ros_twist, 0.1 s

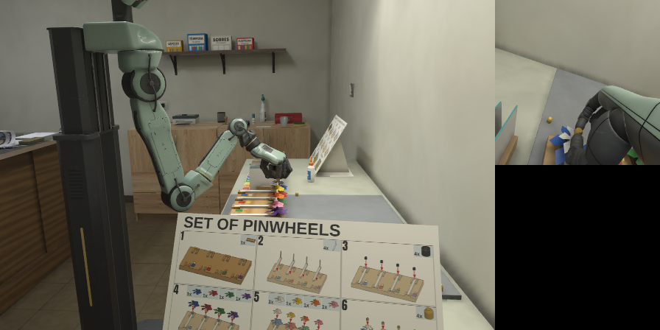R 518 224 93, 15 17 -97, 92 -38 7, 2, tips 23 41 126, 25 70 129, 8 54 76, -14 51 67. Base. Camera 476 -1281 498, -5 97 -22, 100 5 -2

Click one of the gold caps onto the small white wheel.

twist: {linear: {x: 0.000, y: 0.000, z: 0.000}, angular: {x: 0.00, y: 0.00, z: 0.00}}
gripper: {position: 0.004}
thumb: {thumb_x: 0.000, thumb_y: -0.016, thumb_z: 0.007}
index: {index_x: 0.000, index_y: 0.015, index_z: 0.000}
middle: {middle_x: 0.000, middle_y: 0.000, middle_z: 0.000}
ring: {ring_x: 0.000, ring_y: 0.000, ring_z: 0.000}
cmd_vel: {linear: {x: 0.000, y: 0.000}, angular: {z: 0.00}}
